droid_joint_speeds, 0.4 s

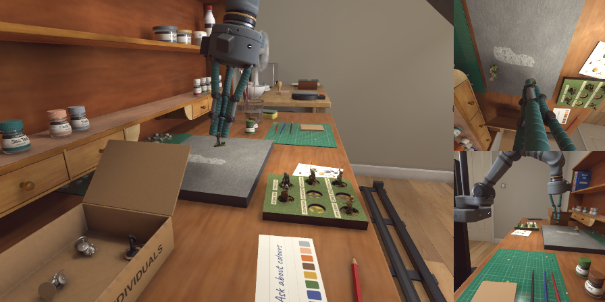R joints 19 -13 31 80 -8 70 11, 666 -52 108, 17 15 -97, -65 -73 -23, 12. Torso joints 604. Base. Camera 489 464 245, 28 -90 -32, -96 -29 -2

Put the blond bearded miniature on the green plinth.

[-0.34, 0.22, -0.28, 0.42, -0.27, 0.03, 1.69, 0.93, 0.000, 0.000, 0.000, 0.000]
